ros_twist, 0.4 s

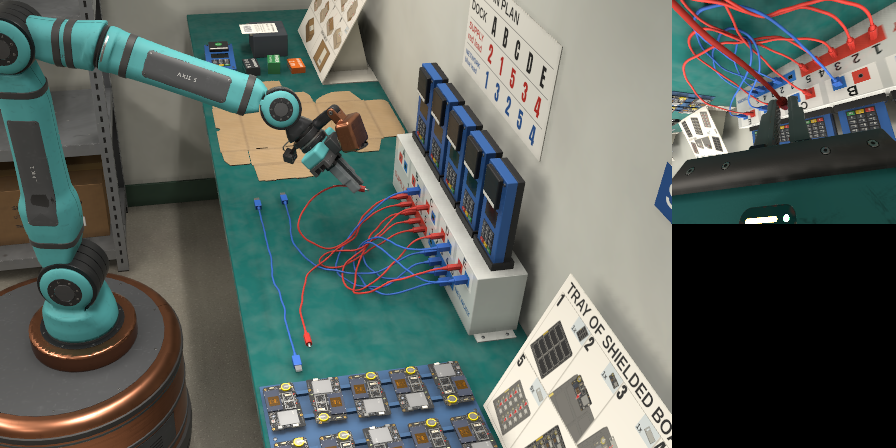R 688 -208 159, 65 -36 -67, 48 88 -1, 12. Base. Camera 305 -1656 1098, 19 80 -57, 98 -21 3

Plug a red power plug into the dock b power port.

twist: {linear: {x: 0.154, y: 0.131, z: -0.036}, angular: {x: 0.00, y: 0.00, z: 0.69}}
gripper: {position: 0.000}
cmd_vel: {linear: {x: 0.000, y: 0.000}, angular: {z: 0.000}}
